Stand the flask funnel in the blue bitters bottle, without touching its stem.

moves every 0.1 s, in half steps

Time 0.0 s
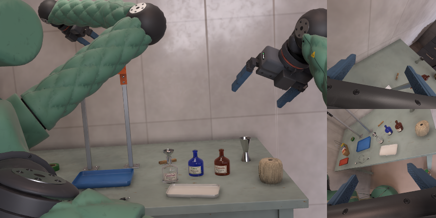C509 R548535480459563566590540518110e572590357 L431498650562558552565499424110e482486534

R497498501 L498498499
R492500510
R480506522501502498500
R469512539500504496500
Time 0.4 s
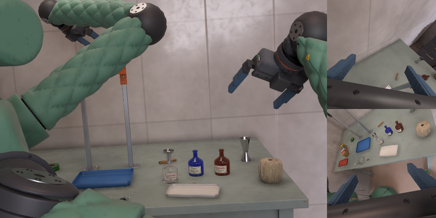C509 R546537483460563566590540517110e572591359 L431498650562558552565499424110e482486534

R459516553500506494500
R453520563501508492500
R450526570502510490491
R443528576503512488500
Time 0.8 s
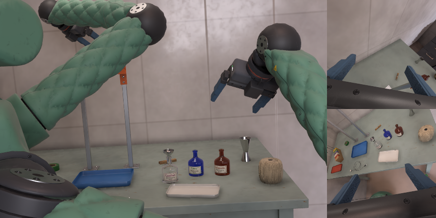C509 R537541496467565569593535512101e574590368 L431498650562558552565499424110e482486534

R443526578501514487493
R445524577501514487500
R445528577502514486492
R445528577502516484500e496500580
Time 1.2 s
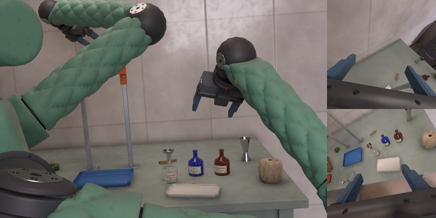C509 R524549515483567572597524501086e574588383 L431498651562558552565499424110e482486534

R445526577502516484492
R445526577502516486500
R445528577502516486493
R448530576503516486500
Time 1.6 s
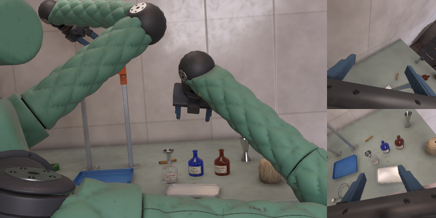C509 R514555531497568574599514491071e573585403 L431498651562558552565499424110e483485534

R451530573503514486500
R448534574501512487500
R452536571501512487500
R454540572502512490500
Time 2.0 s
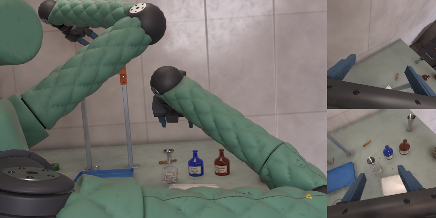C509 R502564550513566574598504480071e568584422 L431498651562558552565499424110e483485534

R456544571502510490500
R466546564500506494500
R471548555501504496500
R484544541
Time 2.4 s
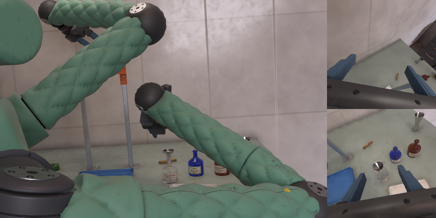C509 R494575564519565574597500476071e561587436 L431498651562558552565499424110e483485533

R491538527
R498526514
hold
R498498499
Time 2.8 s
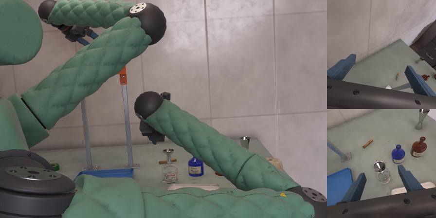C509 R494580567519565574597500476071e559590438 L431498651562558552565499424110e483485533

hold
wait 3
R500494496
R500494494
hold
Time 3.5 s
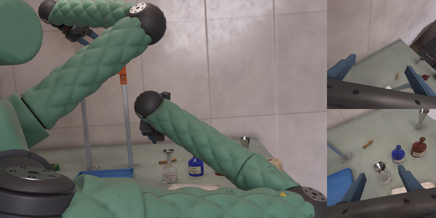C509 R494579567519565574597500476071e559590438 L431498651562558552565499424110e483485533

R499496497
hold
R498498499
R499508508
R498518521500500500494
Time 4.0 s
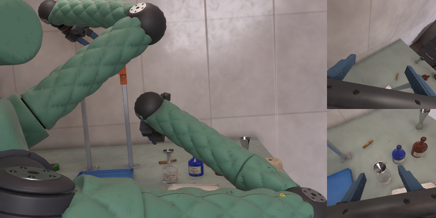C509 R494581568518565574597500476071e559591439 L431498651562558552565499424110e483485533

R498528532
R500534537
R502534533
R502528527500500500494
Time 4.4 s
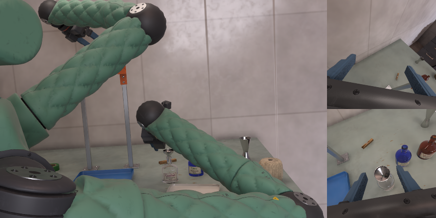C509 R494589576519565573597500476059e556594442 L431498651562558552565499424110e483485533

R503522520
R503518514502500501497
R501510507
hold
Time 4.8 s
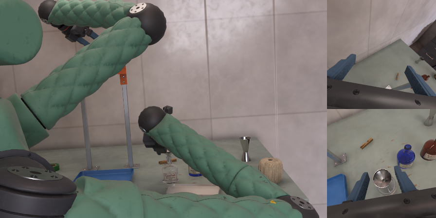C509 R495592579518565574597500476056e555597443 L431498651562558552565499424110e483485533

hold
R499496497500500500494
hold
R499496497501500498494
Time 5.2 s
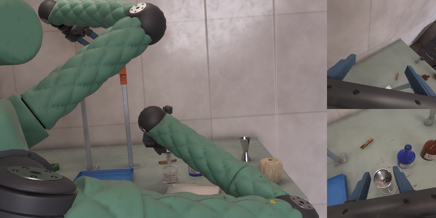C509 R495592579518565574597500476044e554597443 L431498651562558552565499424110e483485533

hold
R500496496500500500494
hold
R499496497500500500494
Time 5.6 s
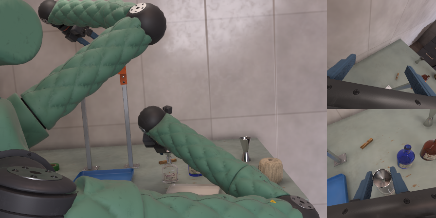C509 R495592579519565574597500476037e555597443 L431498651562558552565499424110e483485533

hold
hold
hold
R501488498500500500494
R501480498
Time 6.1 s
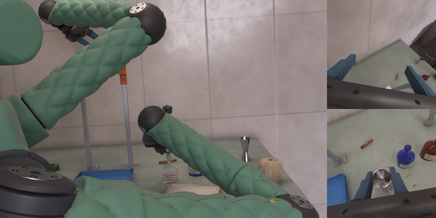C509 R495591579519565574597500476036e555596443 L431498651562558552565499424110e483485533

R499472497
R499464497
R504460501
R513462505502500501500
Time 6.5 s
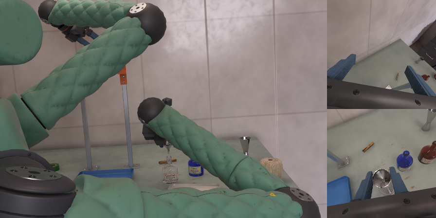C509 R495585580519565573597500476036e555592445 L431498651562558552565499424110e483485533

R527476513501500503500
R539494522501500503500
R537508521
R526516515
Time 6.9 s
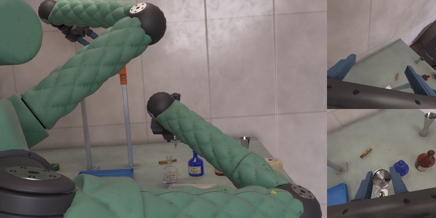C509 R502583584518565574597501476036e555591444 L431498651562558552565499424110e483485533

R515512506
hold
hold
hold
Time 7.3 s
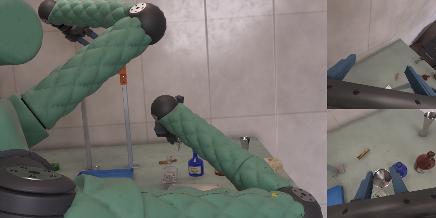C509 R504585585518565574597501476036e556592444 L431498651562558552565499424110e483485533

R517496507
R534498516
R542498519
R543498517
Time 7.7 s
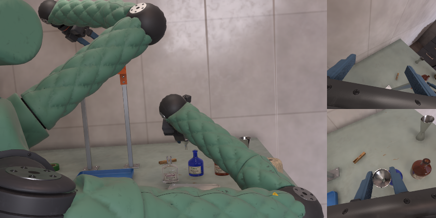C509 R512586589518565574597501476036e556592443 L431498651562558552565499424110e483485533

R535496514
R530498512
R520502508
R511504504
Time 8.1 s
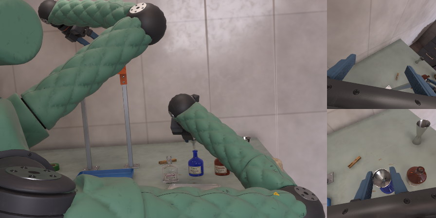C509 R518586592518565574597501476036e556591443 L431498651562558552565499424110e483485533

R504502500
R501498498
hold
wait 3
R499498497
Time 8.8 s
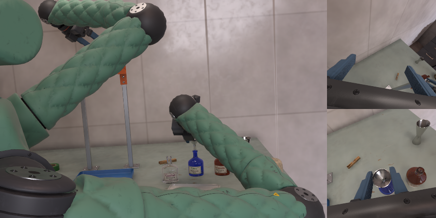C509 R518587592518565574597501476036e556592443 L431498651562558552565499424110e483485533

R499500497e500502500
R499502497e500502500
R499504497
hold
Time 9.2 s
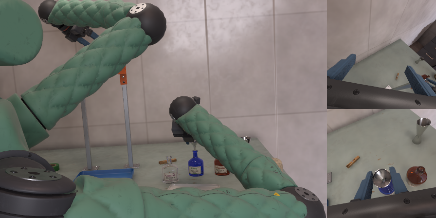C509 R518588592518565574597501476036e557592443 L431498651562558552565499424110e483485533

hold
hold
R499504497
R499514497
R499516497
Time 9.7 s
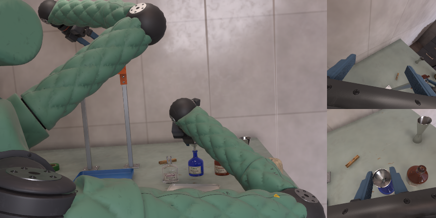C509 R518590592518565574597501476036e556593442 L431498651562558552565499424110e483485533

R499510497
R499504497
hold
hold
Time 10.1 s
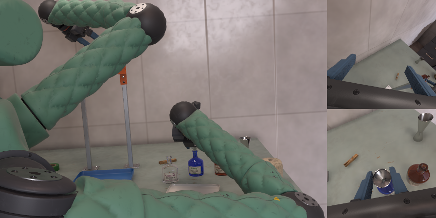C509 R518592592518565574597501476036e556594442 L431498651562558552565499424110e483485533

hold
R499496497499500502524
hold
hold
hold
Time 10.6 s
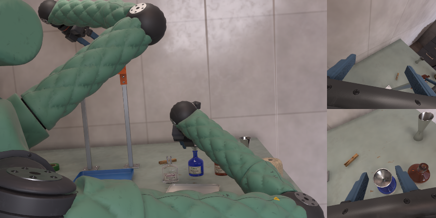C509 R518592592517565574597502476060e556594442 L431498651562558552565499424110e483485533

R497488490
R494474478
R491458464
R490446455
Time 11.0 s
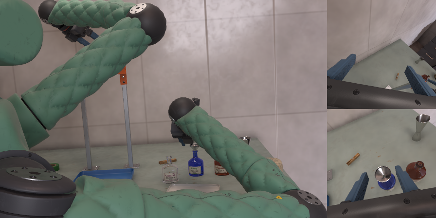C509 R517589589517565574597502476060e558592440 L431498651562558552565499424110e483485533

R488440450
R485436446
R486440449
R490450459
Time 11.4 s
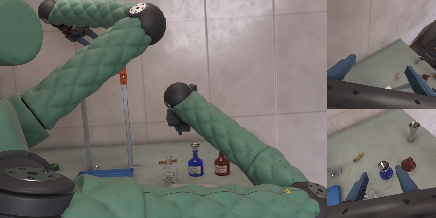C509 R514575577517565574597502476060e561587436 L431498651562558552565499424110e483485533

R492466471
hold
R500494496
hold
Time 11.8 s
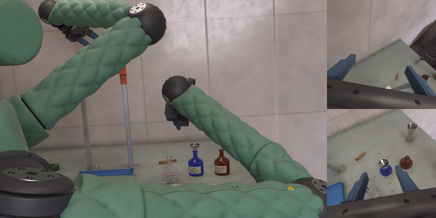C509 R513571574517565574597502476060e562585435 L431498651562558552565499424110e483486533

hold
hold
hold
hold
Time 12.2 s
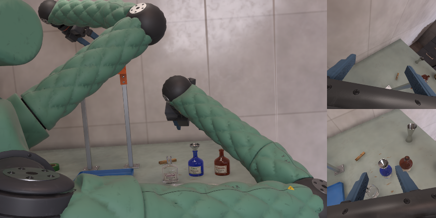C509 R514571574517565574597502476060e562585435 L431498651562558552565499424110e483485533

hold
hold
hold
hold
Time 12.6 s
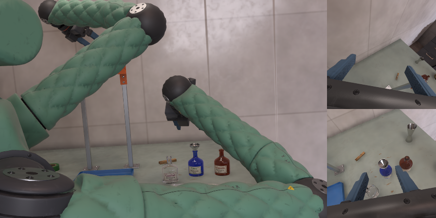C509 R514571574517565574597502476060e562585435 L431498651562558552565499424110e483485533

done
